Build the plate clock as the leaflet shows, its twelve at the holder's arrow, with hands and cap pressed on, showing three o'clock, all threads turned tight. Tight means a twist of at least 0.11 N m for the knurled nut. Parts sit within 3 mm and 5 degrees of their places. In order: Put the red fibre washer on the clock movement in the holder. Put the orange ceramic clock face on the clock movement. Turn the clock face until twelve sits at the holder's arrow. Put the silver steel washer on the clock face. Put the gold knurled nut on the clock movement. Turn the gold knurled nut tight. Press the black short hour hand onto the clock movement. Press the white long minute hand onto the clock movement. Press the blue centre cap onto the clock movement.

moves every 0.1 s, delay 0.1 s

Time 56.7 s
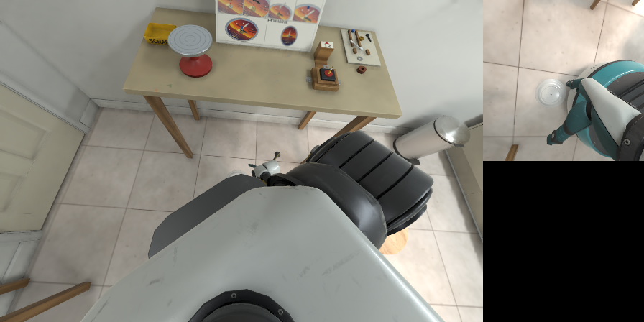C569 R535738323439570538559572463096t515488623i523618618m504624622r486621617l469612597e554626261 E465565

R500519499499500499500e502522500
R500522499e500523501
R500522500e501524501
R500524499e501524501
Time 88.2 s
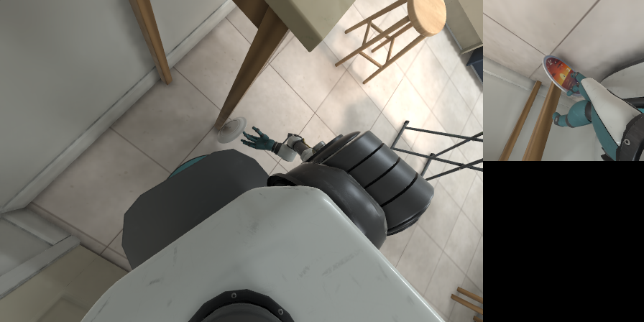C574 R568695296421477557471596498077t520528625i526640600m505601628r483642601l466617593e591606251 E465565

R496498500501500502500
Rm501497501
R499497499m502490504
Rm503487506
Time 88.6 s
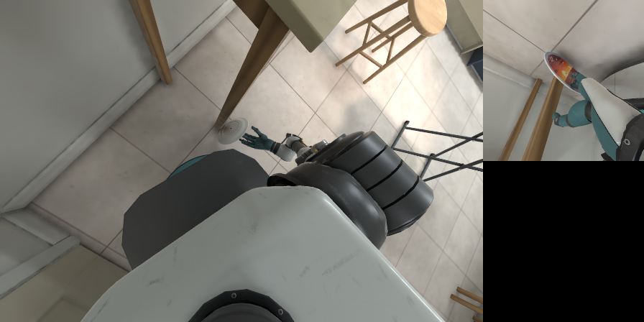C574 R567696296421475557469595498091t520528625i526640600m506627620r483642601l466617593e590607252 E465565

Rm503486506
Rm503487505
Rm502489503
Rm502488503
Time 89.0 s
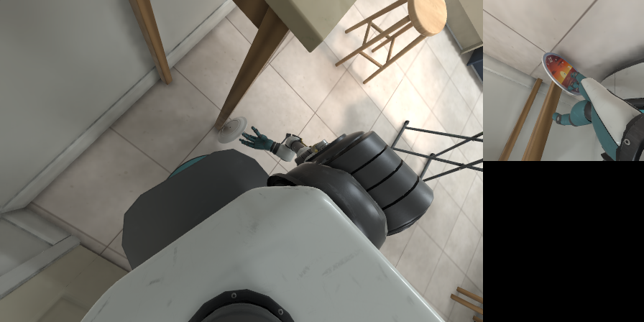C574 R566696296421475556469595499084t520528625i526640600m510614626r483642601l466617593e590607252 E465565

Rm502488503
Rm501489502
hold
hold
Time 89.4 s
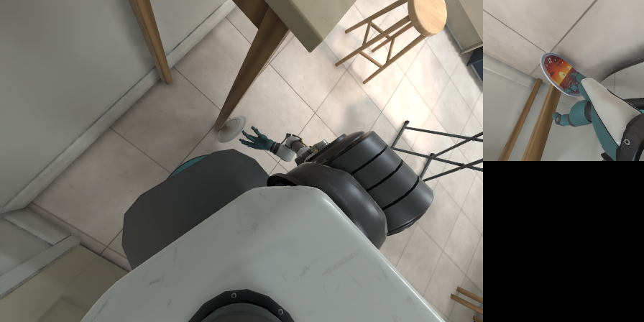C574 R566696296421475556469595498077t520529625i526640600m512601629r483642601l466617593e590607253 E465565

hold
R499498500
R498500500500500499500
R497502500500500498500
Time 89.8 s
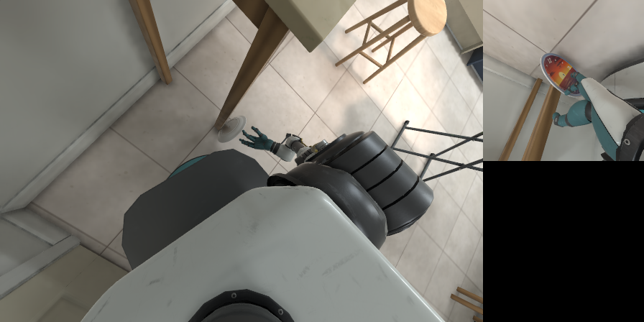C574 R566696296421475556469595498076t520528625i526640600m512599629r483642601l466617593e589607253 E465565

R496504501499499497500
R496505502498499495500
R494505503497499494500
R492504503496499492500
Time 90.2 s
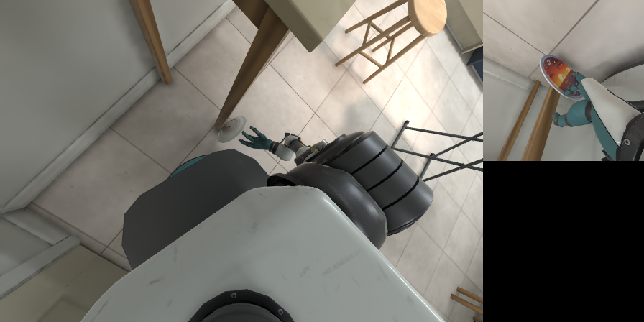C574 R565698297420480556474597496076t520528625i526640600m512598629r483642601l466617593e591606250 E465565

R490503504496498490500
R489502505495498488500
R489501504494498487500
R490500504494498486500
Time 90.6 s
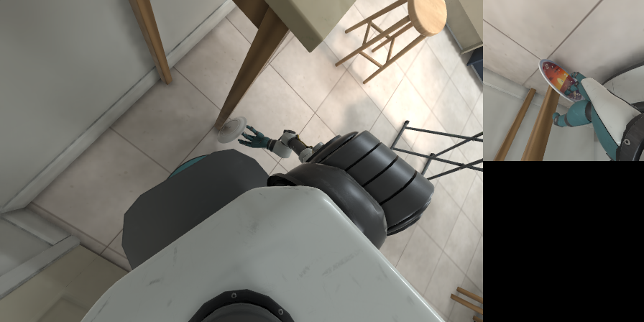C574 R561701298416496555488599489076t520528625i526640600m512599629r483642601l466617593e597602244 E465565

R491500504494498486500
R491501504495498487500
R492501504495498488500
R493500503496499489500
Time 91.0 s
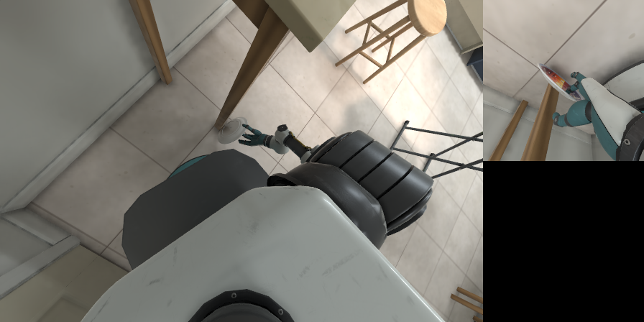C574 R557703300416515552507598482076t520528625i526640600m512599629r483642601l466617593e600599238 E465565

R495499503497500492500
R496499501498500495500
R498499501499500497500
hold
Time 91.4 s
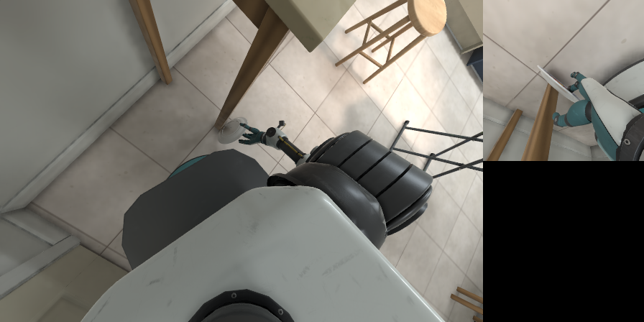C574 R556703301417526550517596478076t520528625i526640600m512599629r483642601l466617593e599600234 E465565

hold
R500498499500500500500
hold
hold
hold
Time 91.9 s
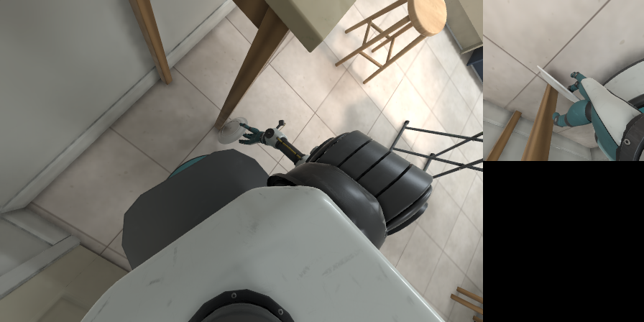C574 R556703300418527550518596477076t520528625i526640600m512599629r483642601l466617593e599600234 E465565

hold
hold
R499497500
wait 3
Rt496470501i498490510m491493498r502488510l503494505
Rt496467500i497492509m491491498r504478516l506487510
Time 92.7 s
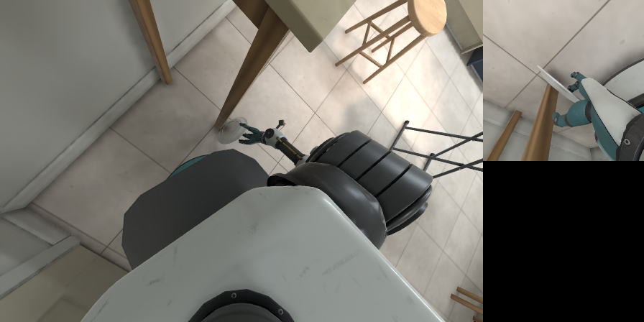C574 R556703301418527550518596477077t520528625i526640600m512600629r483642601l466617593e599599234 E465565

Rt496469499i496482514r503477516l504486510
Rt498484497i498477514m498495500r501475512l503485508
Ri499476513r500474509l502490505
Ri500475509r501474507
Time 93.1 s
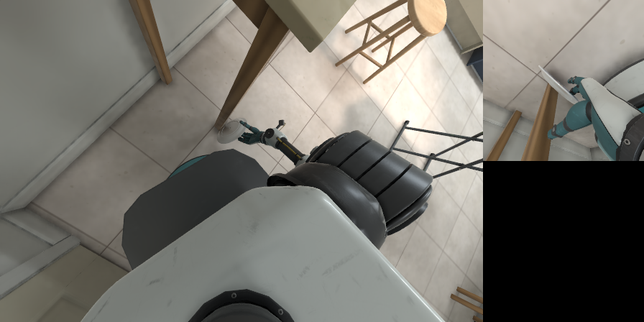C574 R556703301418527550518596478096t516493625i522618618m503594627r486613620l471599605e599600234 E465565

Ri499474506r501474503l501498501
Ri499474504r501481500
Ri499477501r501485499
Rr501483497
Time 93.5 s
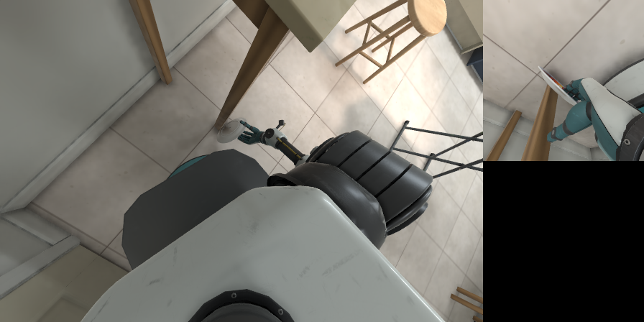C574 R556703301418527550518596478082t515492624i522586626m503591628r487585624l472595607e599600234 E465565

Ri499487499r501483496
Ri499486498r500492497
Ri499487498r500500498
Ri500491498r500507500
